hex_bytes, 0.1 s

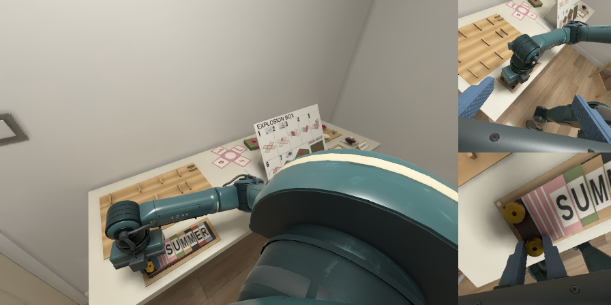R -218 532 217, 0 100 -1, 95 0 33, 24. L -280 233 66, 46 61 65, 87 -14 -48, 110. Base. Camera 570, 0 57 82, 100 0 0

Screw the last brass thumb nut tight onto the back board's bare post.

80080180081D7FBAB7E01800800800800800800000800800800
